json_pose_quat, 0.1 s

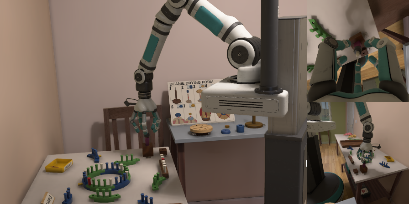R 555 -83 816, 0 -1 -100, -78 -62 0, 65, tips 0 -41 147, 38 -13 146, 24 32 147, -24 33 147, -38 -12 147. Base. Camera -321 1466 1339, 46 -86 -22, -88 -46 -5
{"arm": {"position": [0.555, -0.083, 0.816], "rotation": [0.002, 0.901, -0.434, 0.002], "gripper": 0.065, "thumb": [0.000, -0.041, 0.147], "index": [0.038, -0.013, 0.146], "middle": [0.024, 0.032, 0.147], "ring": [-0.024, 0.033, 0.147], "little": [-0.038, -0.012, 0.147]}, "base": [0.000, 0.000, 0.000]}

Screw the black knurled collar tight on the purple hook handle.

{"arm": {"position": [0.555, -0.083, 0.855], "rotation": [0.002, 0.902, -0.433, 0.002], "gripper": 0.086, "thumb": [0.000, -0.052, 0.147], "index": [0.049, -0.016, 0.146], "middle": [0.031, 0.043, 0.147], "ring": [-0.031, 0.042, 0.147], "little": [-0.049, -0.016, 0.147]}}
